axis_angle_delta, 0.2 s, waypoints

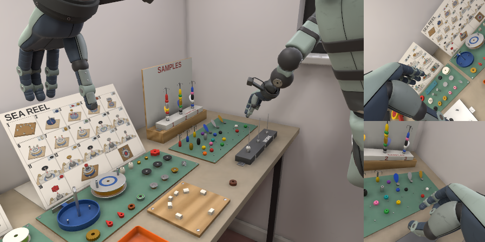R 487 -225 945, 36 22 -91, 51 -86 0, 15, tips 13 20 104, 13 59 106, 6 37 60, -8 34 55. L 434 504 1198, -1 0 -100, -100 0 1, 81, tips 13 10 103, 18 -89 104, 3 -89 105, -11 -90 102. Base. Camera 108 697 1294, 56 -75 -36, -81 -59 -3

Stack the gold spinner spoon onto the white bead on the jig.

right position: 3.5 -3.7 -0.3; rotation: -0.29 -0.94 0.19 0.1; thumb: 0.0 0.0 0.0; middle: -0.1 -0.1 0.2; ring: 0.0 0.0 -0.1
left position: 0.1 -0.1 0.0; rotation: 0.80 0.60 -0.03 0.1
base: 0.0 0.0 0.0
